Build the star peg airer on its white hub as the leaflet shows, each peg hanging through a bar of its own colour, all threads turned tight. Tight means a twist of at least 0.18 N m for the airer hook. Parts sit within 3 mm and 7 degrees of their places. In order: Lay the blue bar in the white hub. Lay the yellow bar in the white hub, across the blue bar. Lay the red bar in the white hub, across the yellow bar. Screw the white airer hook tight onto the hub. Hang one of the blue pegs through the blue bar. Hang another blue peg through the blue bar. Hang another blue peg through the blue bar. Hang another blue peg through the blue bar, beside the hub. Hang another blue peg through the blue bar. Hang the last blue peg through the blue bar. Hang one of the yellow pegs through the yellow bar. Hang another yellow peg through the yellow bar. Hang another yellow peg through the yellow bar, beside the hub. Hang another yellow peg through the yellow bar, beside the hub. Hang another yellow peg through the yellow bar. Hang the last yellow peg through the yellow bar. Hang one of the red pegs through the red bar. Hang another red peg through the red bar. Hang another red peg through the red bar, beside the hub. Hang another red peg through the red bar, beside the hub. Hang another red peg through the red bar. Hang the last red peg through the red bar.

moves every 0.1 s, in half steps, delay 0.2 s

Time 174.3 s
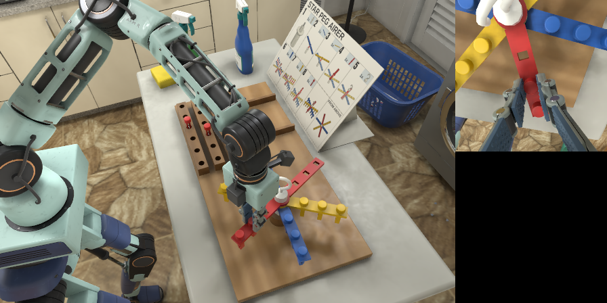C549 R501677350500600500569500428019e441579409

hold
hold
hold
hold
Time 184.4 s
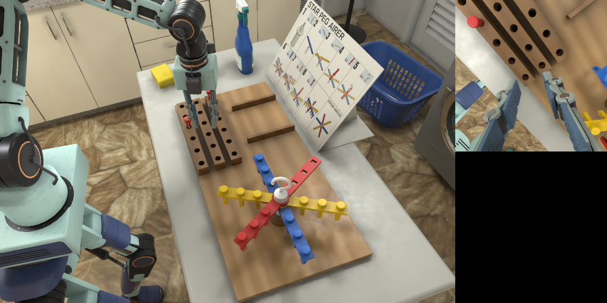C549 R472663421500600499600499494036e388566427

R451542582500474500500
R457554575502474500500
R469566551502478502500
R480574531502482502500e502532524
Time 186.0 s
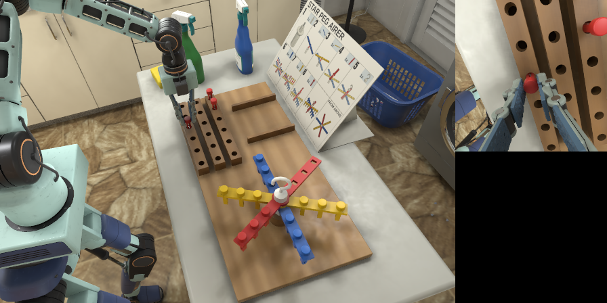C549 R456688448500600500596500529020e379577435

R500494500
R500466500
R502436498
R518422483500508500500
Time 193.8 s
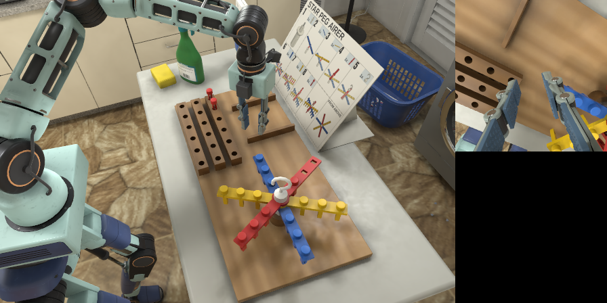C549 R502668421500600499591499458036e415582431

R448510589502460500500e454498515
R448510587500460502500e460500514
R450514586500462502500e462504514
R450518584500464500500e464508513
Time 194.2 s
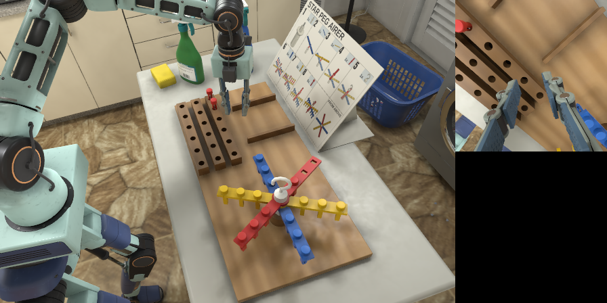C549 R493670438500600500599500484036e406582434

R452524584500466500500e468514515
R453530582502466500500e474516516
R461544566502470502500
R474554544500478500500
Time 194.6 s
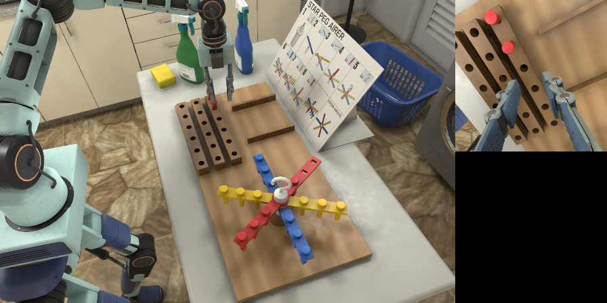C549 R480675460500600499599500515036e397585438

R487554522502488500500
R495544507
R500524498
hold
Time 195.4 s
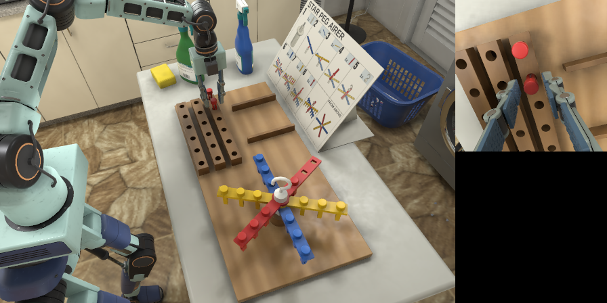C549 R475688468500600500596500529036e397590441

hold
hold
hold
hold
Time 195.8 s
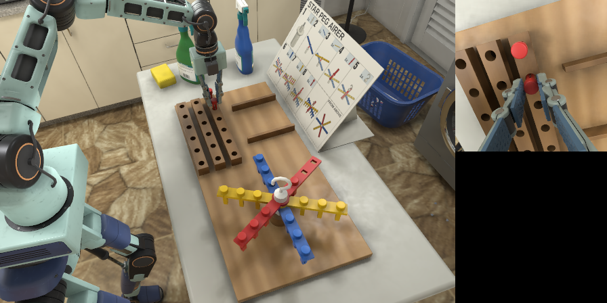C549 R476688468500600500596500529020e397590441

R500494500
R500466500
R501436496500502500500e492476489
R513420480500508500500e500472486
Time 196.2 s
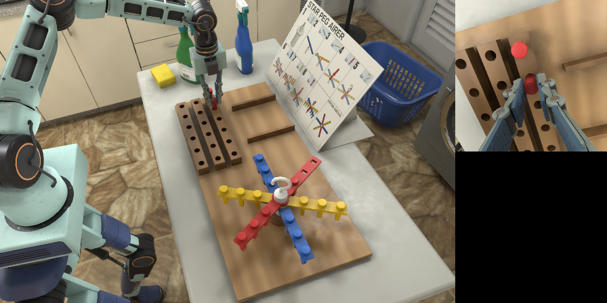C549 R476687468500600500596500529019e397589441

R529424461498516500500
R546440441498522502500
R554460425500526502500
R559472419500528500500
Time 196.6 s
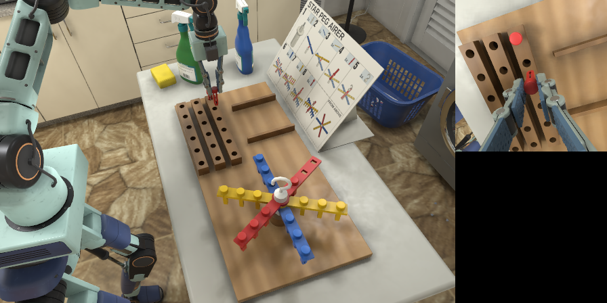C549 R479672464501600500597499523019e397583438

R559476419500530500500e542496486
R562480416498532500500
R561486418498530500500
R562486416500530498500
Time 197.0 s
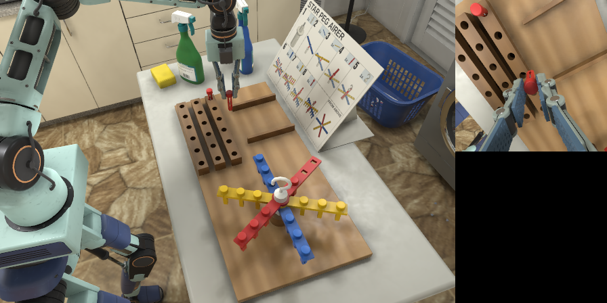C549 R491664446500600500600500502019e406580433

R560486416500532498500e553504478
R560486416500532498500e555510478
R561488418500532500500e559512473
R560486416500532500500e562512469
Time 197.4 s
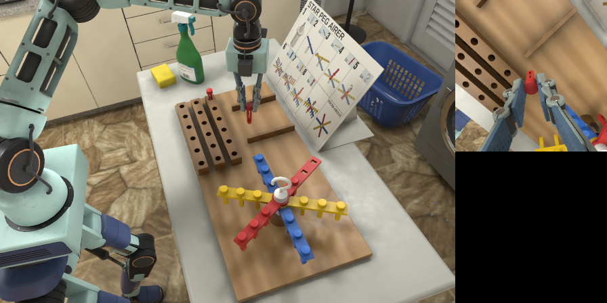C549 R506661425500600500597500475019e421581427

R562486416500532498500
R562486416500530498500
R562488416500528498500
R560494416500528500500
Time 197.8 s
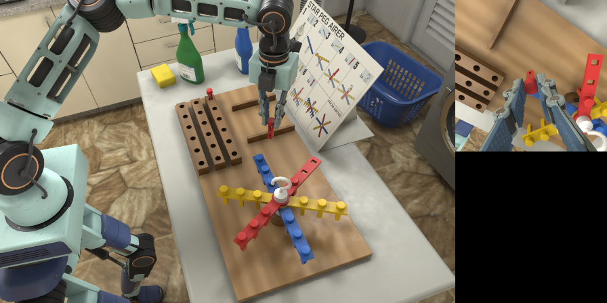C549 R520658406500600500588500452019e435583419

R557504421500526500500e563528448
R544520439500520498500e547528465
R527530464500514498500e528524482
R512520486
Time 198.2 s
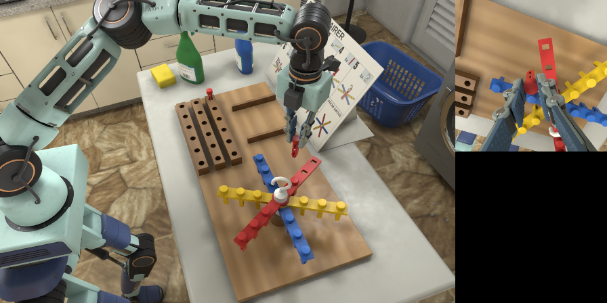C549 R531657390499600500577500437019e446587410

R503508495
R500500500
hold
hold
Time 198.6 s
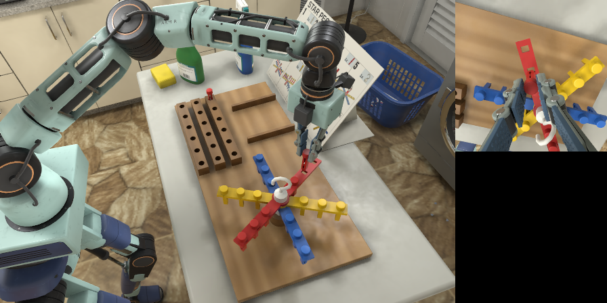C549 R535661385500600500573500432019e450590407

hold
R502504502
R502510502
R502518500
R500524500
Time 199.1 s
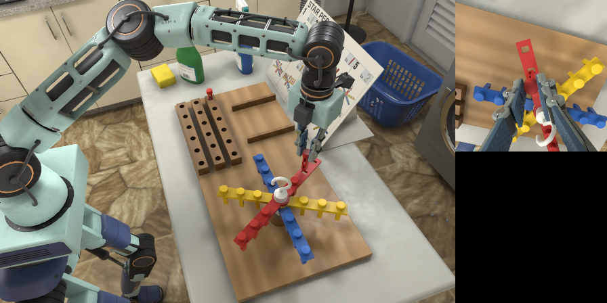C549 R535662385500600500573500432019e450590407

R500534500
R500542500
R498544500
R498540500
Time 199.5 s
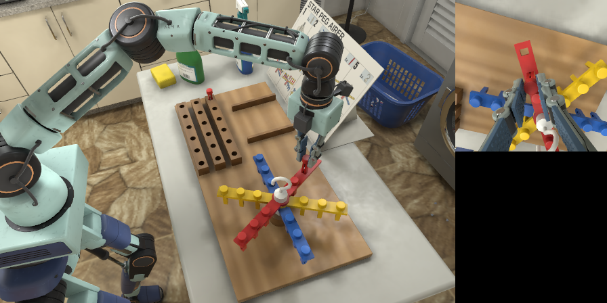C549 R535668385500600500573500432019e450592407

R498534500
R500522500
R500510500
hold
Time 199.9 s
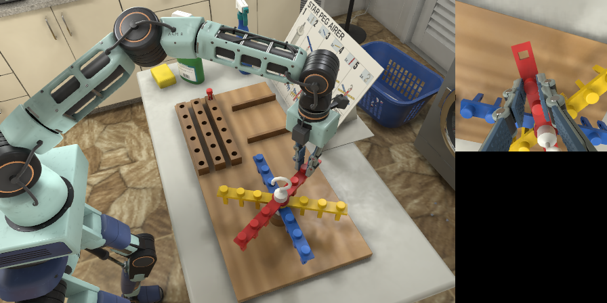C549 R535677385500600500573500432019e451596409

hold
hold
R502498500500502500517
hold
R500500498
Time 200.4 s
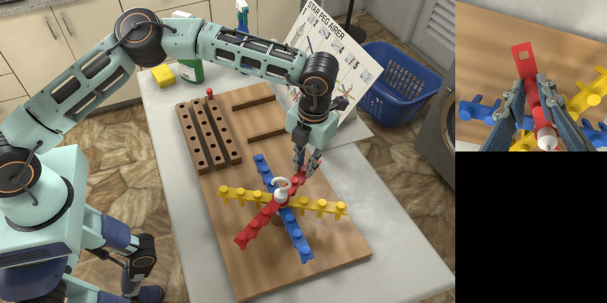C549 R535677386500600500573500432020e451596409

hold
hold
hold
R498482502500498500500e496496503
R497448507500494500500e492482501
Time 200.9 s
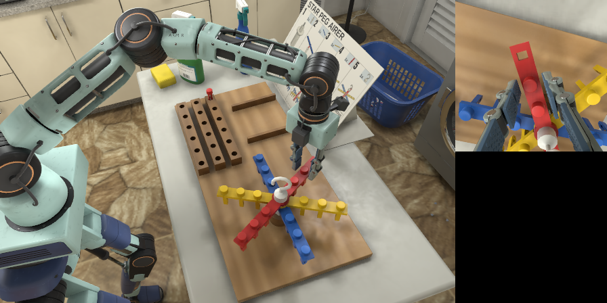C549 R535677385500600500573500431036e451596409

R484436527500488500500
R462452554500482500500
R447476579500476500500
R440496588500474500500e439482553
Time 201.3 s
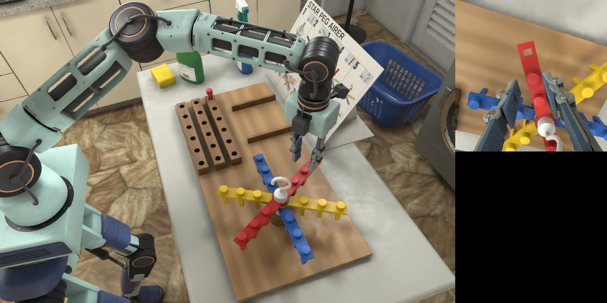C549 R532667389500600500577500436036e445590412

R440508590500474502500
R439510592500472502500
R438508588498472502500
R438510588498472500500e437494540
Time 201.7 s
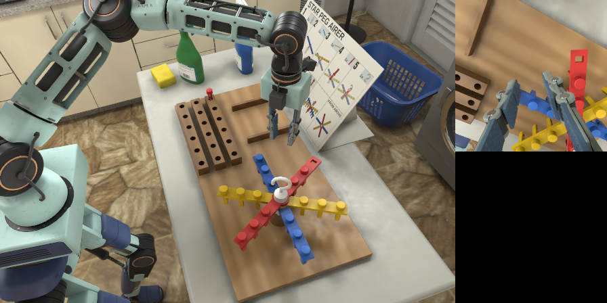C549 R520666409501600500588500453036e431586423

R439510592500472500500e439496535
R439510590500470502500e444496529
R440508588500470502500e447496524
R440508590500472502500e447498522
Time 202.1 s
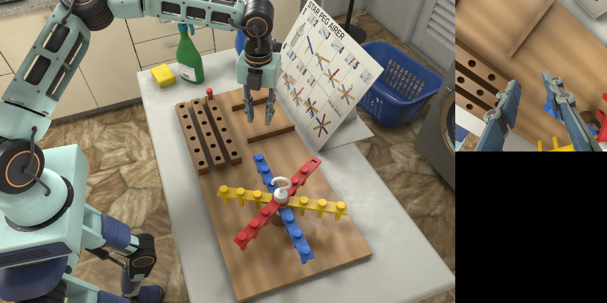C549 R506668429501600500596499473036e417584431

R439510590500472500500e450500519
R438510588500470500500e452502517
R440510588500472502500e458506516
R440512590502474502500e462508516
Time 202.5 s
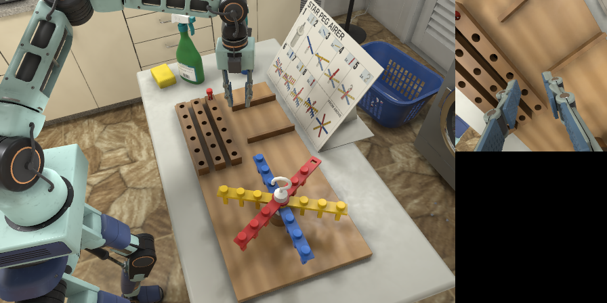C549 R493670449500600499600500496036e406584436

R440520590502474500500e464514517
R440526588500474500500
R447536579500476500500
R457550563502480502500
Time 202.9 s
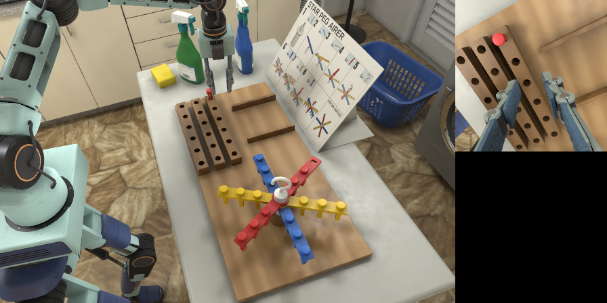C549 R480674469500600500599500516036e398587440

R473554538502488502500
R490552516500494500500
R499536504
R502516500502500500500
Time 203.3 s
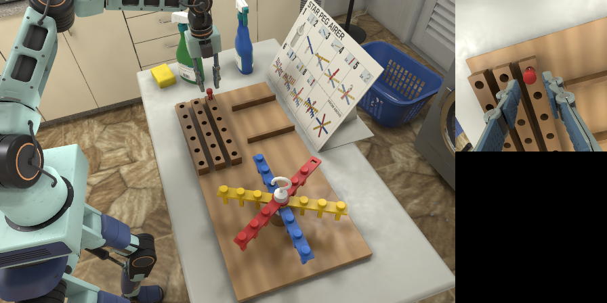C549 R472683480500600499596500528036e396592442

hold
hold
hold
R500500500500500500464
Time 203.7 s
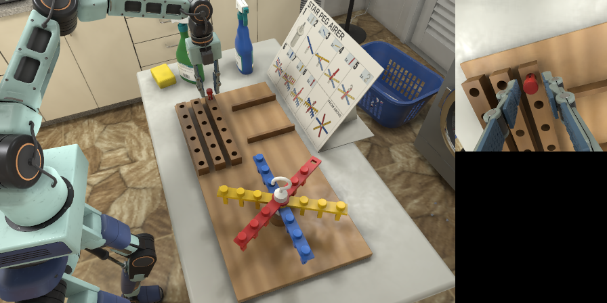C549 R472688480500600500596500529036e396594443

hold
hold
hold
hold
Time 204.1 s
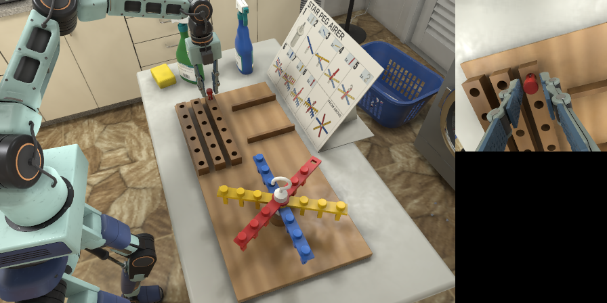C549 R472688480500600500596500529020e396594443

hold
R500482500e494498501
R500450500
R507428491500504500500
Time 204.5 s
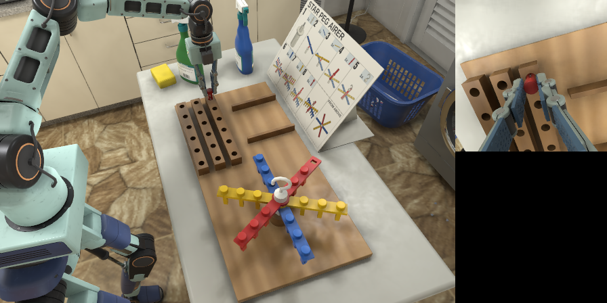C549 R472686480500600500596500529019e396594443

R522422472500512500500
R541432451500518500500
R553450434500522502500e530480483
R562466424498524502500
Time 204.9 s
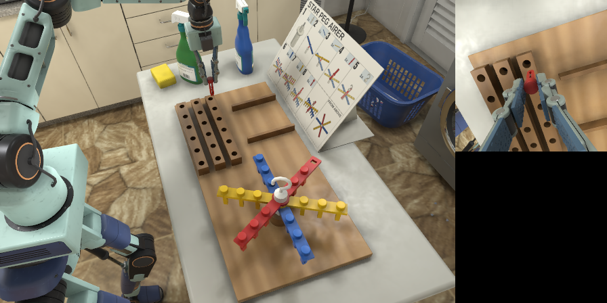C549 R475672476501600500597499523019e396588440

R564478424498524500500
R566482424500526500500
R565484420500528500500
R565484420500528498500e546498483
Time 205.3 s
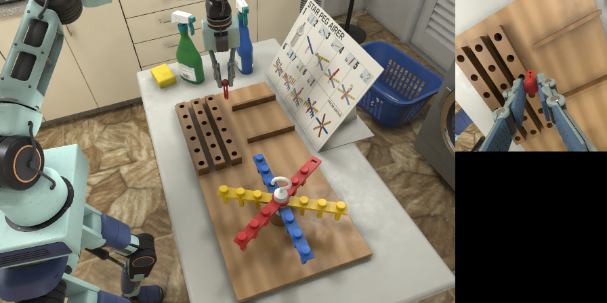C549 R488665460500600500600500505019e404584436

R567486419498530498500e548506483
R565488422498530500500e554508480
R567488419500528500500e557508475
R567488419500528498500
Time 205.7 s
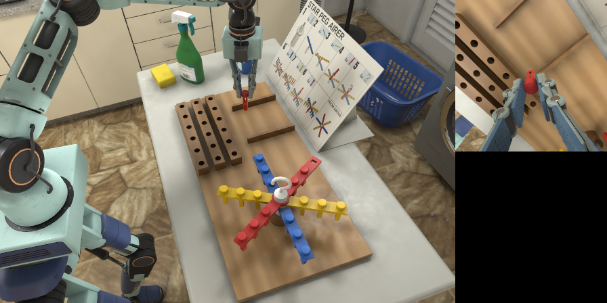C549 R503662442500600500598500483019e414583432

R563488422500528498500
R565488422500528498500
R565488420500528500500
R565488420500528500500e568516454
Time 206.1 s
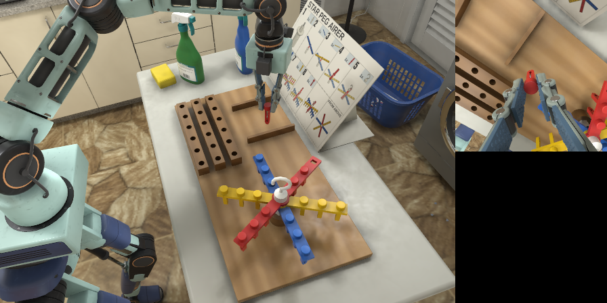C549 R517659424500600500592500462019e427585425

R567488419500526498500e568522452
R565492422500526498500
R564498424502524498500
R555512433502520500500
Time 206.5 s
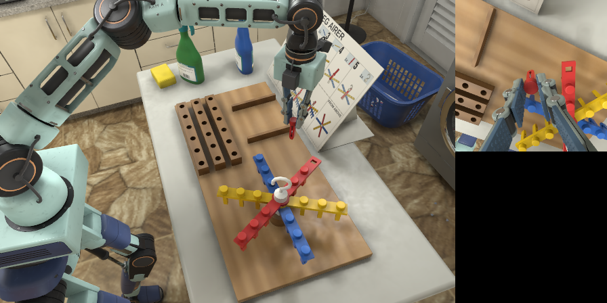C549 R531656406500600499582500443019e442589415

R538528454502514500500
R519528477500508498500
R507514493
hold
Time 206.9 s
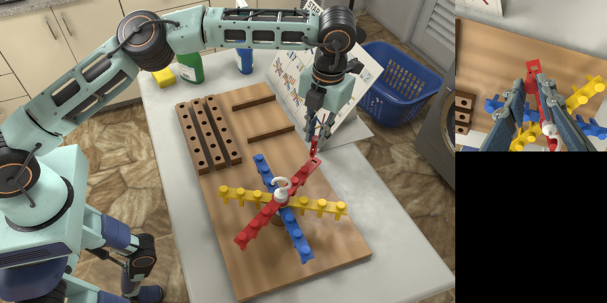C549 R542661393500600500574501432019e455594402

hold
R500506500
R502512500500502500500
R502518500
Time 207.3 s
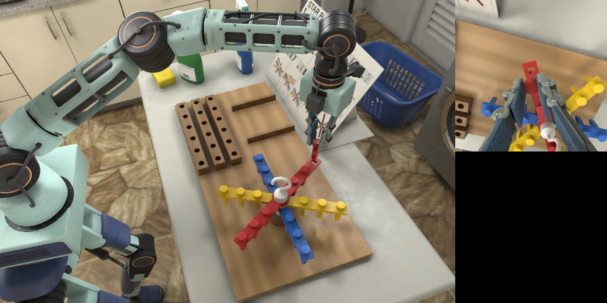C549 R542661393500600500573500432019e455595402

R500524500
R500532500
R500540500
R500544500e502522512
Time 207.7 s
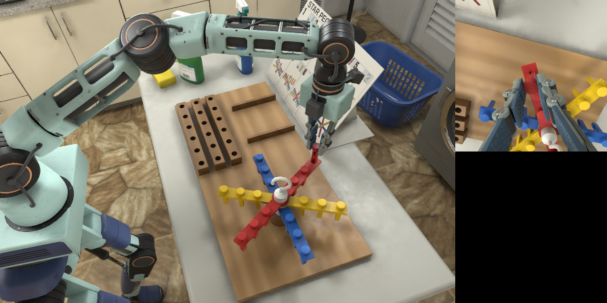C549 R542667393500600500573500432019e455597403

R498544500e504522512
R500532500e501516508
R500522500
R500510500
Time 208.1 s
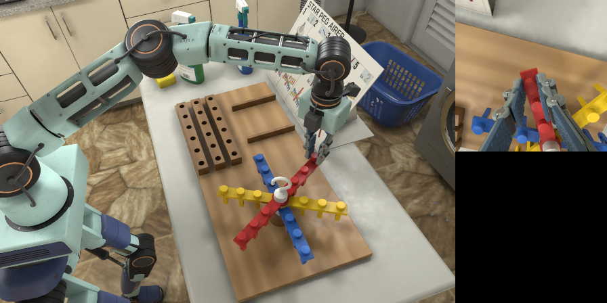C549 R542675393500600500573500432019e455600405

hold
R500500500
hold
R500500500500500500540
hold
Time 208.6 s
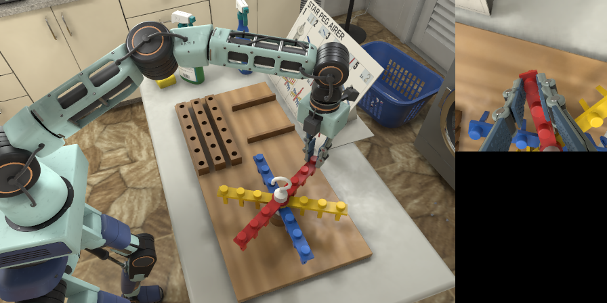C549 R542677393500600500573500432019e455602406

hold
hold
hold
hold
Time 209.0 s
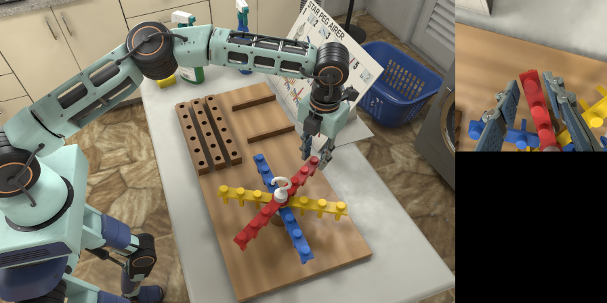C549 R542677393500600500573500432045e455602406

R500494500
R500468500
R500438500
R496416499
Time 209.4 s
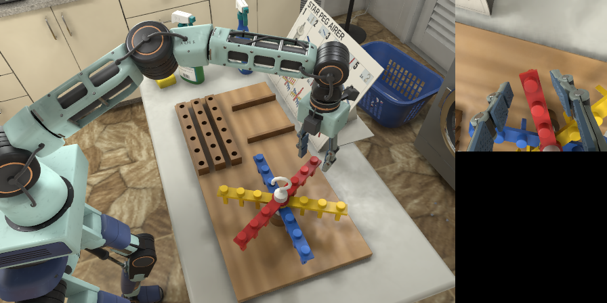C549 R542674393500600500573500432060e455600405

R490408498
R479406497
R469408494e476456504
R452418491
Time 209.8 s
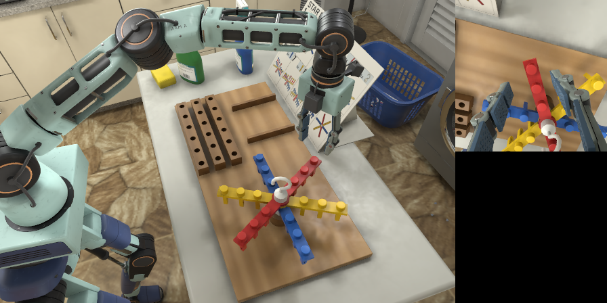C549 R540654392501600500573499431060e452590403

R442428488
R442448488
R452468489
R475488496
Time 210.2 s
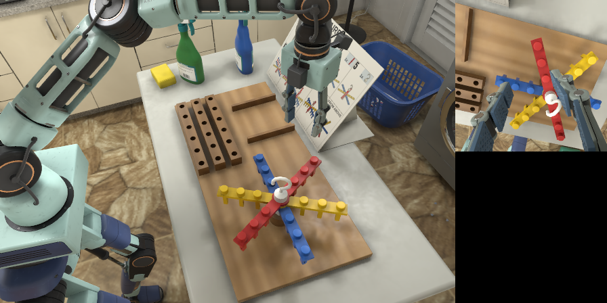C549 R530640390501600500573499431060e445582406

hold
hold
hold
hold
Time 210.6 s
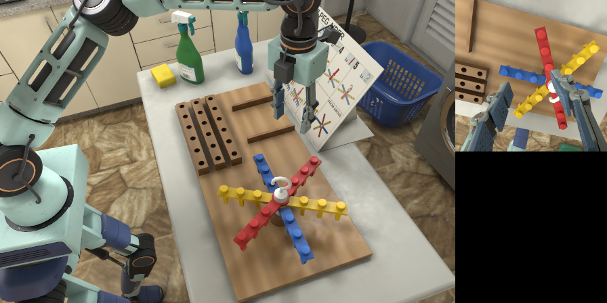C549 R525637390501600500573500431060e439577408

hold
R500500500
hold
hold
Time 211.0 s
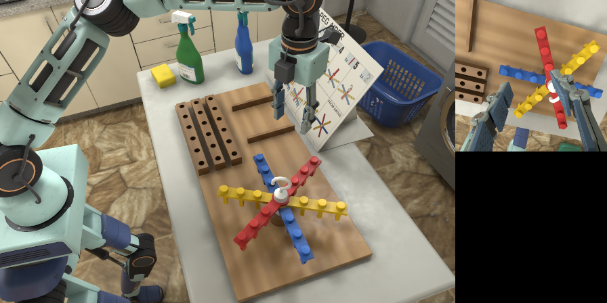C549 R525637389500600500573500431059e440577408

hold
hold
hold
hold
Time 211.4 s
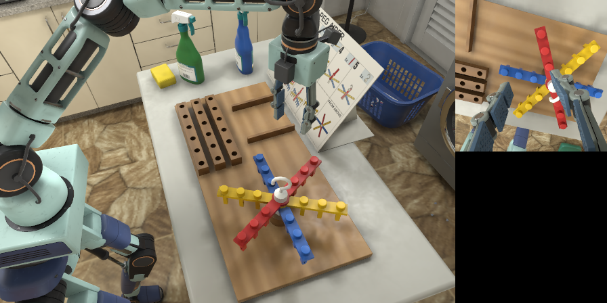C549 R525637389500600500573500431059e440577408

done
